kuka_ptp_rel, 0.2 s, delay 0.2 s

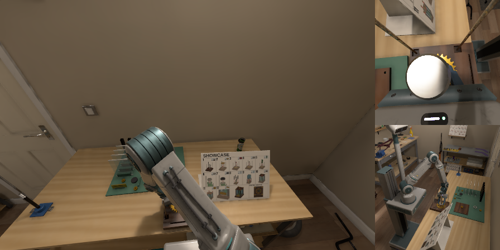R joints -50 43 -10 122 -25 38 -27, 373 163 61, 0 -50 -87, -100 -1 0, 50. Torso joints 599. Base. Camera 12 143 810, 83 -7 -55, -9 -100 0

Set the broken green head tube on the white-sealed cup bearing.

PTP_REL {A1 -0.58, A2 -6.83, A3 -0.58, A4 0.48, A5 1.54, A6 5.93, A7 -3.23}
